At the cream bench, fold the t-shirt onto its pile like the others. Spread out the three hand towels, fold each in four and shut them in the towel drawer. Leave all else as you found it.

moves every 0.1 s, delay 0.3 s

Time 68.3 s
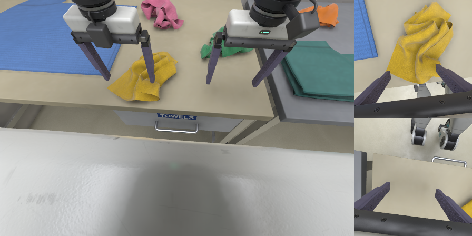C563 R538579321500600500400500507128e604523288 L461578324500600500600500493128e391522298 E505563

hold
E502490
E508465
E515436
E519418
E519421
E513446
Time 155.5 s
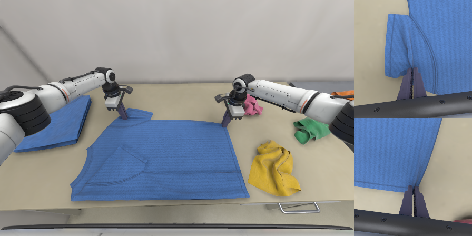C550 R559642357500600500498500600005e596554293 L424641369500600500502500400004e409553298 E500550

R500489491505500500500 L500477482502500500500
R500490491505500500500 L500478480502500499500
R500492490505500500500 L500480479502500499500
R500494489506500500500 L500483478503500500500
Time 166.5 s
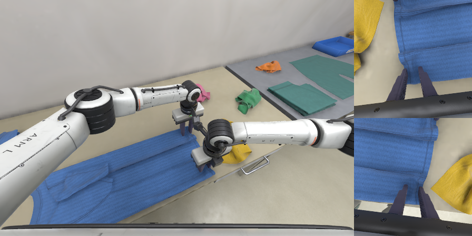C550 R525642301500600501592499539030e598561290 L508642346501600501408501460022e449555303 E500550

R498503498499500500491 L496503499499500501493
R498503498 L496503498500500501494
R497503498500500500495 L496503498500500500495
R497502498500500500495 L495503498499499500495
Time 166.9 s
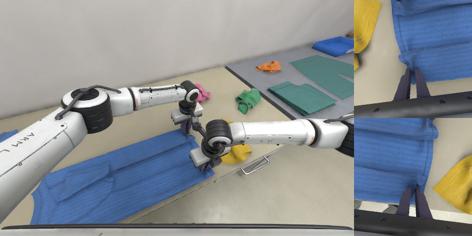C550 R524642301500600500592500540010e597562291 L507642345501600500408501461009e448555303 E500550

R497502497 L496503499499499501495
R498503498 L497503499
hold
R500502499499500500490
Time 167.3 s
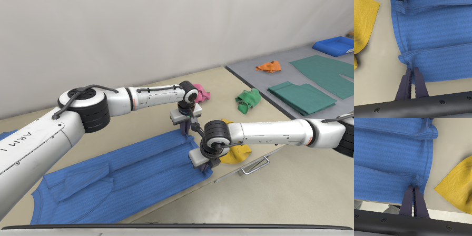C550 R523642300500600501592499539005e596562291 L506642344500600500408500460009e446555303 E500550

hold
hold
hold
R498492498 L496492499
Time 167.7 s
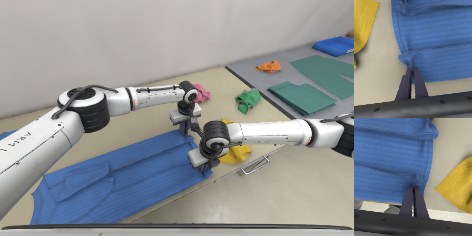C550 R523642300500600500592500539004e596562291 L506642344500600500408500460008e446555303 E500550

R496480497 L494481497
R494474498 L493474497
R493474497 L493474497
R492475496 L492475497
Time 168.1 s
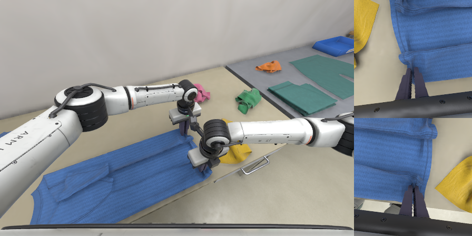C550 R522638299500600500592500539004e596560291 L504638344500600500408500460008e443553304 E500550

R492477496 L492477496
R495486498 L495486497
hold
hold
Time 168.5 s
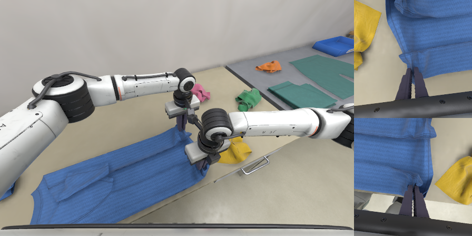C550 R518626298500600500592500540004e594556294 L501626342500600500408500460008e437547305 E500550

R500501500
L500500500
hold
hold
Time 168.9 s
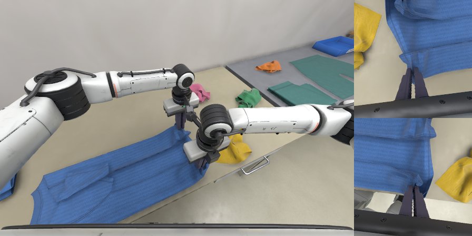C550 R518626298500600500592500539004e593556295 L501626342500600500408500460008e436547305 E500550

R505509502 L504510502e505502499
R509519504 L509520504e513507498
R510523504 L510523504
R508523504 L509522504
R506523503 L507522503
R506522502501500500510 L506521503
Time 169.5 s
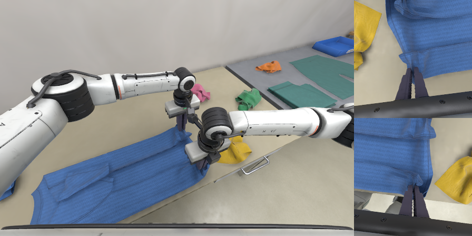C550 R521633299500600500592500539004e595558292 L503633343499600499408499460008e441549305 E500550

R505513502501499500505 L504513502
R504504502500500500514
R504500502
R503500501500500500513
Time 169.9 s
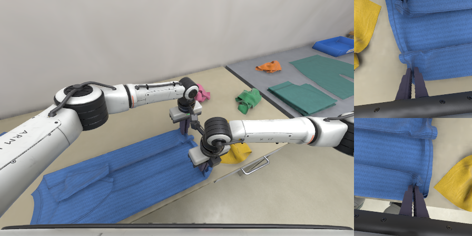C550 R524641300500600500592500540004e597562290 L506641344500600499408499460008e447554303 E500550

R503500502
R504500502500500500522
R505500502
R506498502500500501508
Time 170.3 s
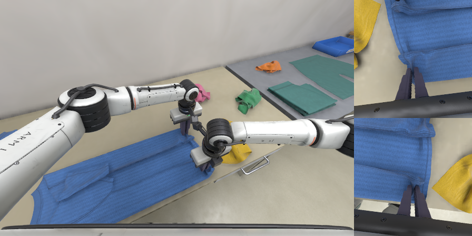C550 R525641301500600500592500540025e598561290 L506641344500600500408500460008e446554303 E500550

R509490503498500505500e518489491
R511484503497500508500
R507489502498500505500
R502496500499500502500
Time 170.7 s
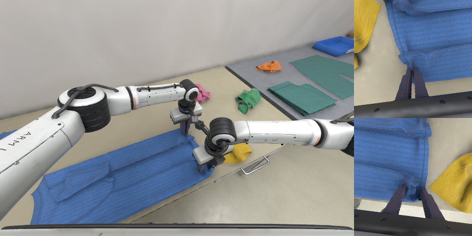C550 R528640301499600499592501540045e603559287 L506641344500600500408500460008e446554303 E500550

hold
hold
R500501500
R497504499500500499500
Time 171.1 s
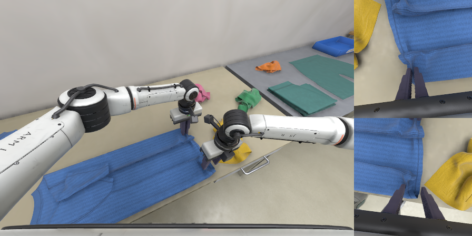C550 R530636302492600497592509539045e607557284 L506641344500600500408500460008e446554303 E500550

R491509496501500497500
R490512496501500497500
R495511498
R499509499
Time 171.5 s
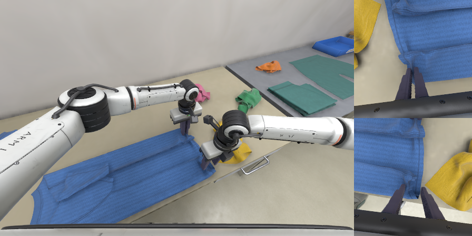C550 R528638301494600497592507539045e605558286 L506641344500600500408500460008e446554303 E500550

R500508500
R500506500
hold
hold
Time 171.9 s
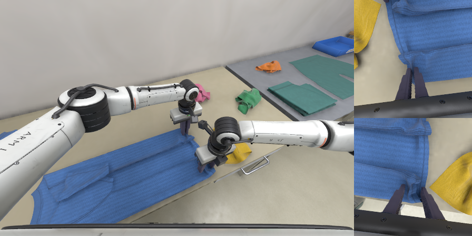C550 R527642301495600498592506539044e602561287 L506641344500600500408500460008e446554303 E500550

hold
R499503500500500500490
R498503499500500500490
R497503499500500501490
R497503498
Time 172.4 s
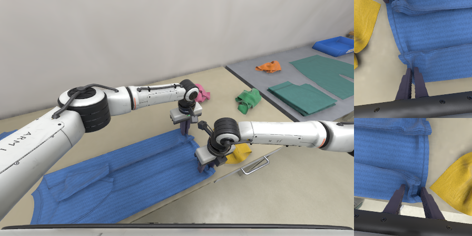C550 R527642301496600498592505539045e602561287 L506641344500600500408500460008e447555303 E500550

R498503498499500500490
R497503498499500500490
R497503498500500501490
R497503498500500501490
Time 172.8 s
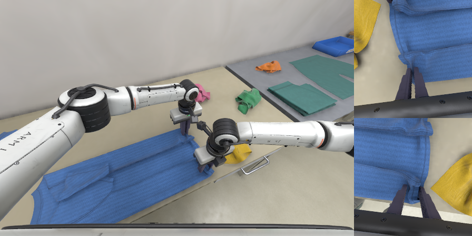C550 R526643301495600499592505539035e601561288 L506641344500600500408500460008e446554303 E500550

R498503498499500500490
R498503498499500500490
R498503498500500500492
R498503498500500500493
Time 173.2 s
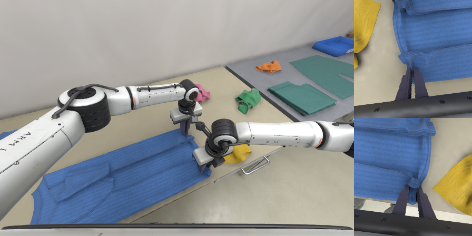C550 R524643300495600498592505539016e601562288 L506641344500600500408500460008e446554303 E500550

R499503498500500500494
R500503499499500500495
hold
hold
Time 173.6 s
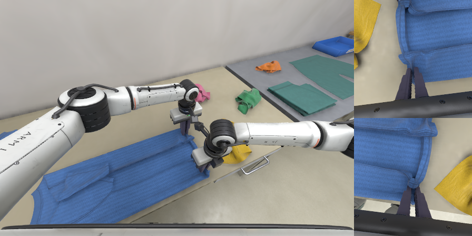C550 R524642300495600499592505539009e600562288 L506641344500600500408500460008e446554303 E500550

hold
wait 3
R499494499501500498500 L498494499
R497485499502500496500 L496487499
R495480499502500496500 L494483498
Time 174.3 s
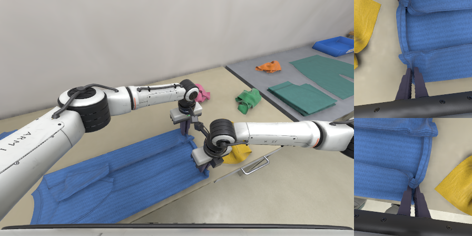C550 R524642300495600498592505539008e600562288 L506641344500600500408500460008e446554303 E500550

R495479498 L494483497
R495479498500500499500 L494482497
R494479497 L493481497
R493479497 L493480497e488486502
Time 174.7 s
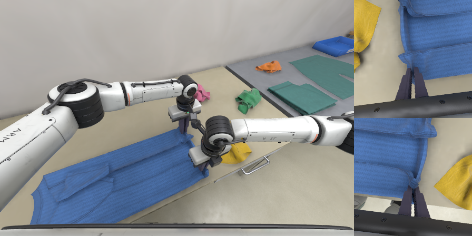C550 R522635299500600500592500539007e597559292 L504634343500600500408500460008e442551304 E500550

R493481497 L493482497
R496489498 L496489498
hold
hold
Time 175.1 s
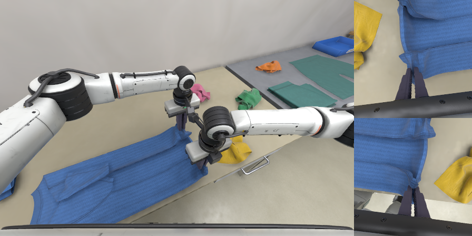C550 R519625298500600500592500540007e594556294 L501626342500600500408500460008e437546305 E500550

L500500501
hold
L500500500
R501496500e501494501 L501496500
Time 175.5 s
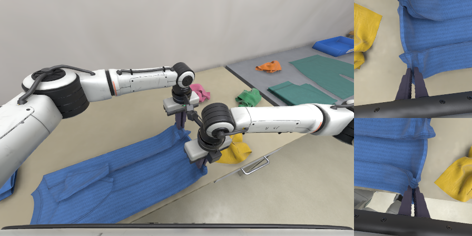C550 R519625298500600500592500540007e594555294 L501625342500600500408500460008e436545305 E500550

R503483501 L502483501
R505471503 L503472501
R505468502 L503468501
R503467501 L501467500
R500466500 L499466500
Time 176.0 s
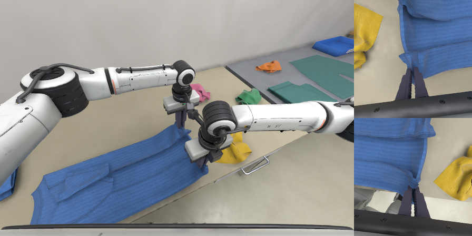C550 R520620298500600500592500540007e595551295 L501620342500600500408500460008e436542306 E500550

R498467499 L498466499e496479499
R496469498 L497469498
R493471497 L493472497
R487474495 L487474495
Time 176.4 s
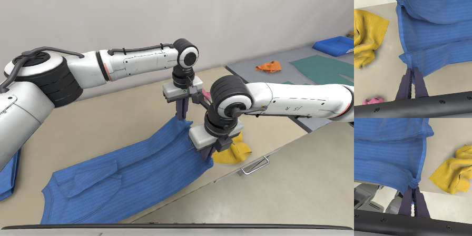C550 R521605298500600500592500540007e595544296 L501605342500600500408500460008e436534306 E500550

R481477492 L481477492
R474480489e475476511 L475480489
R471482488e471471510 L471482488
R470485487e470479509 L470485488
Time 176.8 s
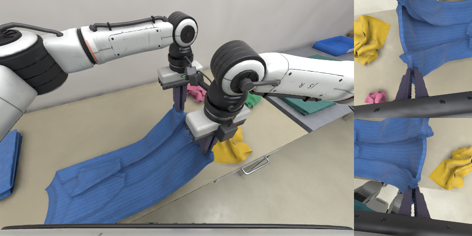C550 R516592296500600500592500540007e589537300 L497592340500600500408500460008e429528305 E500550

R471489487e469486507 L470489487
R471491488 L471491487
R470492488 L471492488
R470493487 L470493487
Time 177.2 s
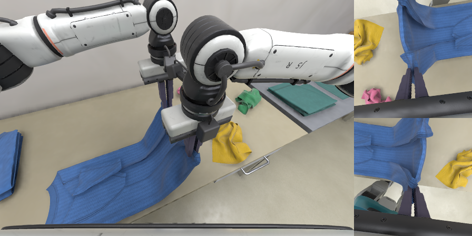C550 R504585291501600500592499540007e575527304 L484585335500600500408500460008e415525302 E500550

R470495487 L470495487
R470497487 L470497487e470499485
R470499487 L470499487e471500484
R470500487 L470500487e473500483
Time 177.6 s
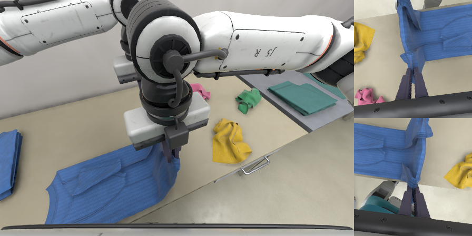C550 R490581285501600500592499540007e560523305 L471581329500600500408500460008e402524297 E500550

R469501487 L470500487
R469500487 L470500487
R474500489 L474500489
R486500494 L485500494
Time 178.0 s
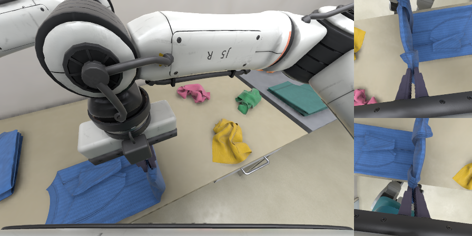C550 R475581279501600500592499539007e545522304 L456581323500600500408500460008e390525289 E500550

hold
hold
R500500500 L501500500
hold
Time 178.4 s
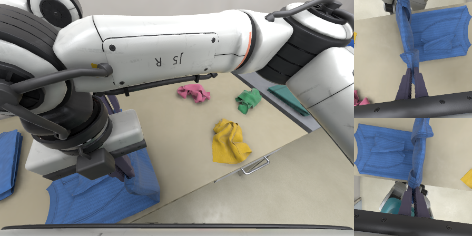C550 R468581276501600500592499540007e538521302 L449581320500600500408500460008e384526284 E500550

hold
hold
hold
hold
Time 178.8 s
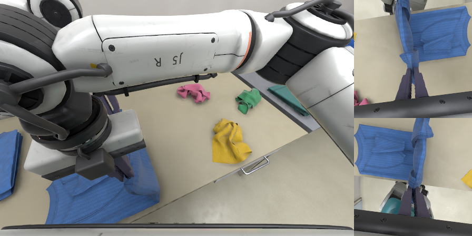C550 R468581276500600500592500540007e538521302 L449581319500600500408500460008e384526284 E500550

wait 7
B500500501
L501500501 B500500502
R501500500 L501500501500501500500 B500500503
R501500501 L502500501 B500500504
R501500501500501500500 L502500501 B500500505
R502500501 L503500501500501500500 B500500507
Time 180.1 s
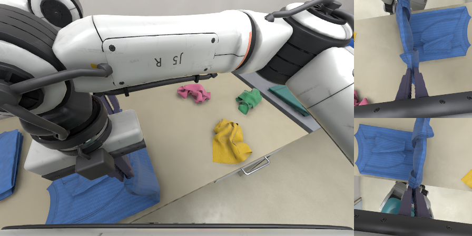C550 R468581276500600500592500540007e538521302 L449581320500600500408500461008e385526285 E500550

R503499501500501500500 L504500501 B500500508
R503499501 L505500502500501499500 B500500509
R503500501500501500500 L505500503500502499500 B500500510
R503500502500502500500 L506500503500502500500 B500500511
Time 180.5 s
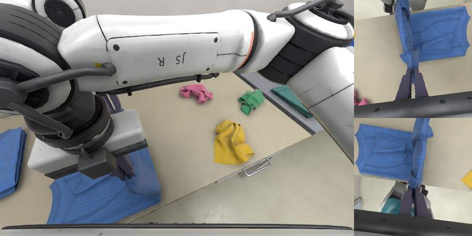C550 R469581276500600500592500538007e539521302 L451581320500600500408500462008e386526286 E500550

R504500502500502500500 L507500503 B500500513
R505500502500502500500 L508500503501502500500 B500500514
R505500502500502500500 L509500503501503500500 B500500514
R506500502500503500500 L510499504500503500500 B500500515
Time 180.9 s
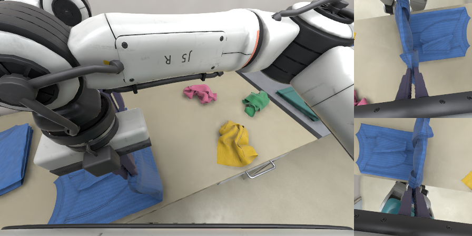C550 R471581277500600500593500536007e541521302 L454581322500600500407500464008e388526288 E500550

R506500502500503500500 L511500504500503500500 B500500517
R506500502500503500500 L511500504500503500500 B500500518
R507500503500503500500 L511500504500503500500 B500500518
R508500503500503500500 L513500505500503500500 B500500518
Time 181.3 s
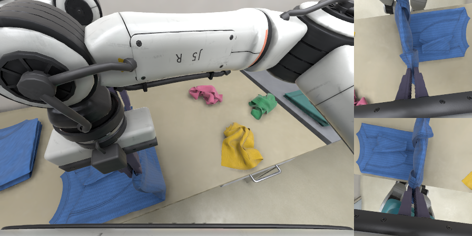C550 R473581278500600500595500532007e544521303 L458581323500600500405500469008e392526291 E500550

R508500503500504500500 L514500505500503500500 B500500519
R508500503500504500500 L514500504500504500500e511495506 B500500521
R508500502500503500500 L514500504500504500500 B500500521
R508500502500504500500 L515499504500504500500 B500500522
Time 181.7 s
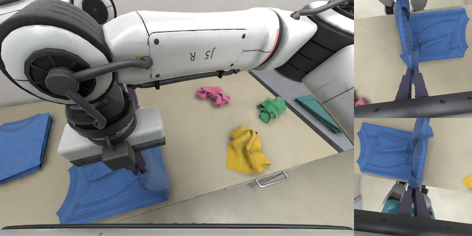C550 R476581279500600500596500527007e547521304 L463581325500600500404500473008e396525294 E500550

R509500503500504500500 L516500504501504500500 B500500522
R510500503500504500500 L516500504501504499500 B500500523
R510500502500504500500 L517500504500504499500 B500500523
R510500502500504500500 L518500504500504500500 B500500523
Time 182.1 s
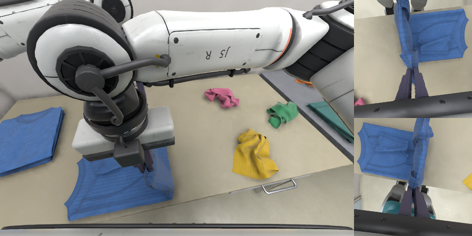C550 R481581280500600500598500520007e552521304 L471581327500600500402500480008e403524297 E500550

R510500502500505500500 L518500503500505500500 B500500524
R510500502500505499500 L518500502500505500500 B500500524
R510500502500505499500 L518500503500504500500 B500500524
R511500501500504500500 L518500503500504500500 B500500524
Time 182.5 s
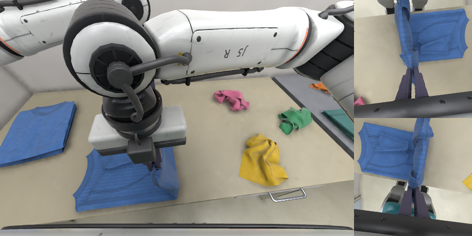C550 R485581281500600500599500513007e557521304 L479581329500600500401500487008e410524301 E500550

R512500501500504500500 L519500502500505500500 B500500524
R511499501500505500500 L519499501501505499500 B500500524
R511499501500505500500 L519499501501505499500 B500500524
R510500501500504500500 L518500501500505500500e517496503 B500500524
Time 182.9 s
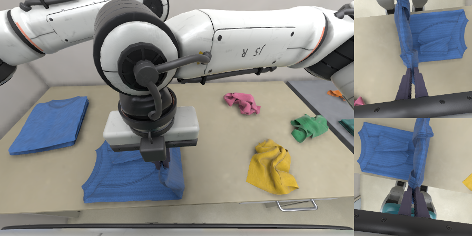C550 R490581282500600500600500507007e561521304 L486581330500600499400499493008e417524302 E500550

R511500501500504500500e511504500 L519501501500504500500 B500500524
R511500500500505500500 L519500501500504500500 B500500524
R511500500500505500500 L519500500500505500500 B500500523
R511500500500505500500 L519500499500505500500 B500500523
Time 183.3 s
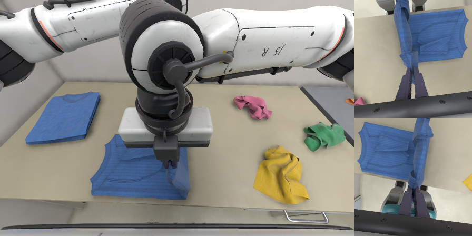C550 R495581282500600500600500499007e567522304 L496581330500600500400500501008e426524304 E500550

R511500500500505499500 L518500499500504500500 B500500523
R510500500500504499500 L518500500500504499500 B500500522
R510500500500504500500 L517500499501505499500 B500500521
R510500499500504500500 L517500498501505500500 B500500520
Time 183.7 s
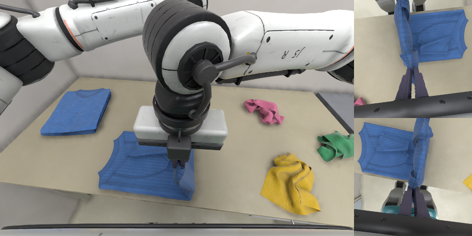C550 R499581282500600500600500492007e571522304 L503581330499600499400499507008e433524305 E500550

R510500499500504500500 L517499498500504500500 B500500520
R510500499500504500500 L516499498500504500500 B500500519
R509500499499504500500 L515500498500504500500 B500500519
R508500498500504500500 L515500498500503500500 B500500518
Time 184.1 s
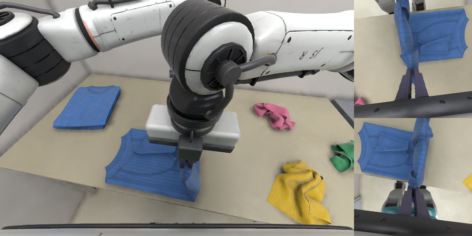C550 R504581282500600500599500485007e576522302 L511581329500600500401500515008e441524305 E500550

R508500498500503500500 L515500498500503500500 B500500517
R508500499500503500500 L514500497500504500500 B500500516
R508500499500503500500 L513500497500504500500e511496497 B500500515
R507500499500503500500 L512500498500503500500 B500500513
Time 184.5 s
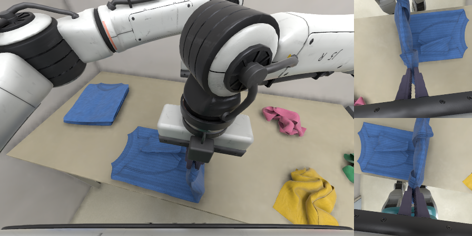C550 R508581281500600500598500480007e580522301 L517581329500600500402500520008e447524304 E500550

R507499499500503500500 L512500498500502499500 B500500512
R506499499500503500500 L511500497501503499500 B500500512
R505500498500503500500 L509500498501503500500 B500500511
R505500498 L508499498500502500500 B500500510
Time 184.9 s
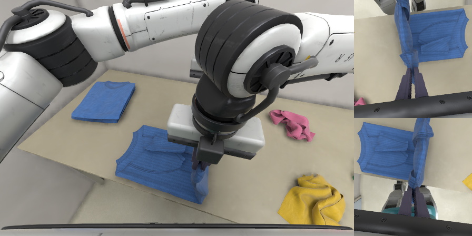C550 R511581281500600500597500475007e583522300 L523581327500600499403500525008e453523303 E500550

R505500499500502500500 L508499498500502500500 B500500508
R505500499500502499500 L508500498500502500500 B500500507
R504500499500502499500 L507500498 B500500506
R503500499 L505500498500501500500 B500500505
